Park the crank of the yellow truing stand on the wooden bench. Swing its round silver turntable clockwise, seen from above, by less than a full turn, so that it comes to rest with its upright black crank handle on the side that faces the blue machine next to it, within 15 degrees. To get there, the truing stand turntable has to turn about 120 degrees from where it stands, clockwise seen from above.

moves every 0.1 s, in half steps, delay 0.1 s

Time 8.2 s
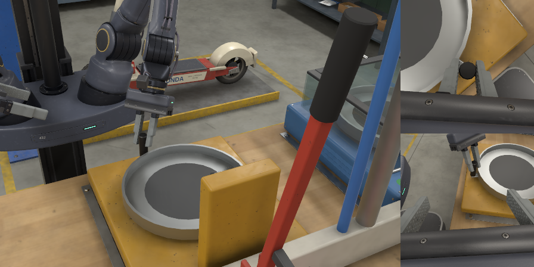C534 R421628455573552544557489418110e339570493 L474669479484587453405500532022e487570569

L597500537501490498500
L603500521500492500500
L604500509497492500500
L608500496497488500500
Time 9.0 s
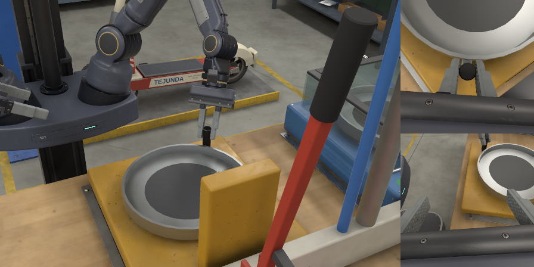C534 R421628455573552543557489418110e340570492 L514669485487586450403500524021e496575575

L579500446494490501500e547542466
L567500444494490501500e539540462
L555500444494492501500
L539498450
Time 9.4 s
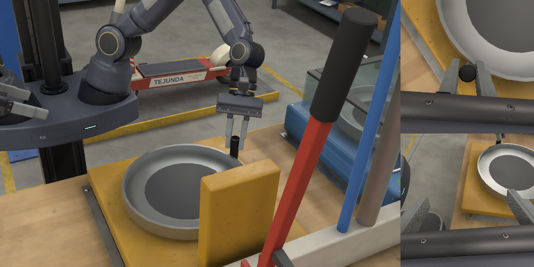C534 R421628455573552543557489418110e339570493 L531669474489584447402500520021e506584568

L532498456496494499500
L521498468
L512498479497494500500
hold
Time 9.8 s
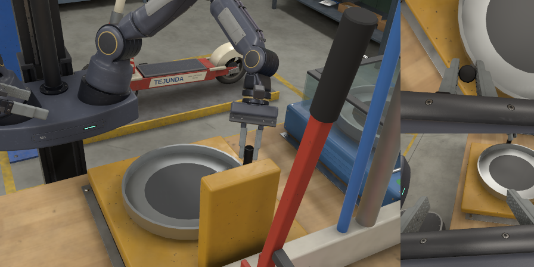C534 R421628455573552543557489418110e339570493 L537668465489583445402500519022e509590561

hold
hold
L502496501500498500539
L502494501
L502490501
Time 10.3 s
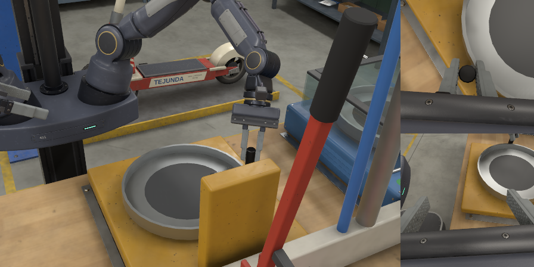C534 R421628455573552544557489418110e339570493 L538668463489582444402500518022e510590560

L500486503
L498478512
L500466521
L503448531
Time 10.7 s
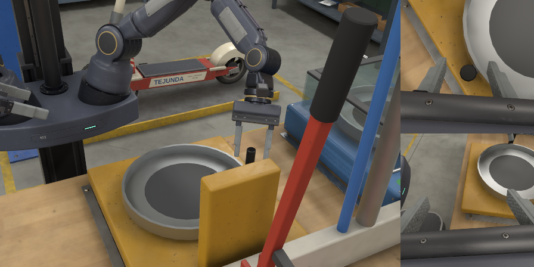C534 R421628455573552544557489418110e339570493 L538666464490582444402500518061e509589561

L503434537
L503426537
L502428533
L502436525
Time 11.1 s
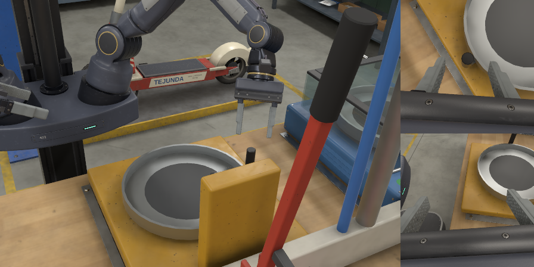C534 R421628455573552544557489418110e339570493 L539653471490582444402500517061e504583567

L500456516
L499476507
hold
L499498502
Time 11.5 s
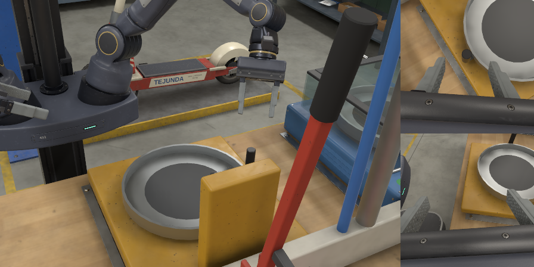C534 R421628455573552544557489418110e339570493 L540643474490582444402500517061e501579570

hold
hold
hold
hold
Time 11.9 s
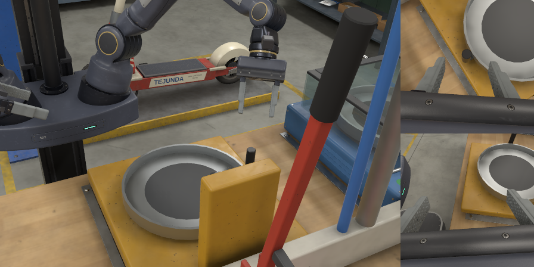C534 R421628455573552544557489418110e339570493 L540643474490582444402500518061e501579570

L497498500
hold
hold
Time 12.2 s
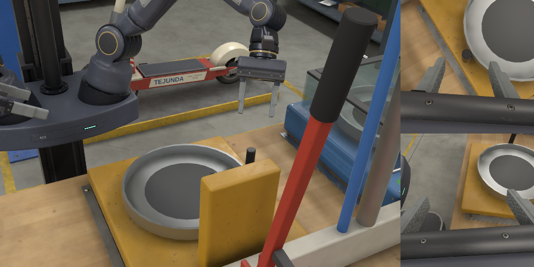C534 R421628455573552544557489418110e339570493 L540643474490582444402500517061e501579570

hold
hold
hold
hold
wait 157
done
